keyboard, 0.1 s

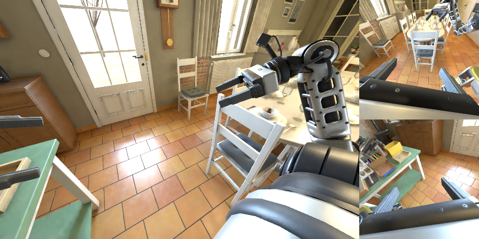R 126 148 336, -86 50 14, 19 6 98, 110. L -274 167 153, 72 36 59, 53 27 -81, 110. Base. Head -37 36. Camera 529, 0 58 81, 100 0 0

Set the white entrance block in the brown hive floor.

B 21 0 0.0
